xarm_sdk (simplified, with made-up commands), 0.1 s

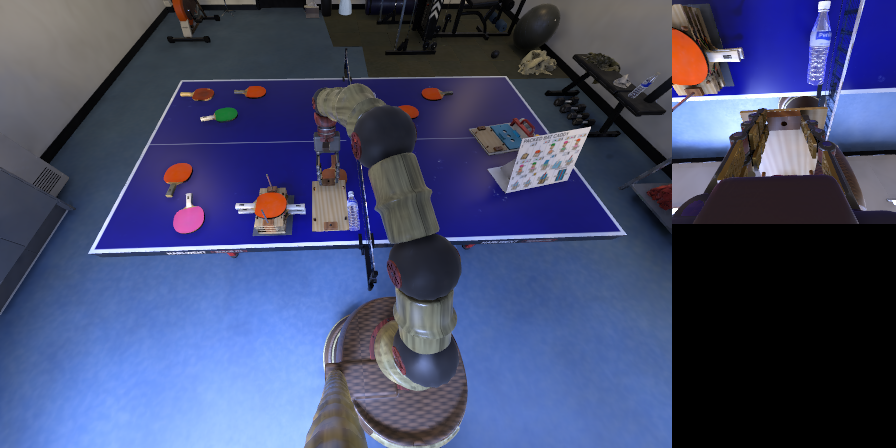R 652 196 340, -31 -1 -95, -1 -100 1, 49. Base. Head -3 60. Camera 47 202 1036, 49 -3 -87, -5 -100 1
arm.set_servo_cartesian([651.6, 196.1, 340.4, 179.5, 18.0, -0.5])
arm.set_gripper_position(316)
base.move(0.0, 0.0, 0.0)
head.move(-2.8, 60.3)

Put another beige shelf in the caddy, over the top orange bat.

arm.set_servo_cartesian([652.0, 188.1, 342.2, 180.1, 18.3, -0.4])
arm.set_gripper_position(256)
base.move(0.2, 8.6, 0.0)
